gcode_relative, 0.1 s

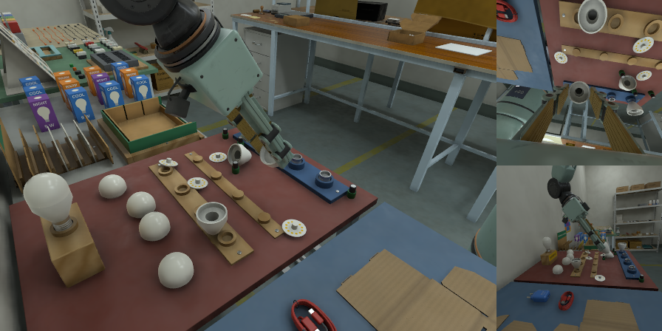R 486 -441 146, -56 6 -83, -3 -100 -6, 56. Base. Camera 813 -87 436, -51 -65 -57, -79 61 0

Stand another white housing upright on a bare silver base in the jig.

G91 G1 X-15.5 Y-15.9 Z6.9 A-0.1 B-4.1 C0.0 S52.1
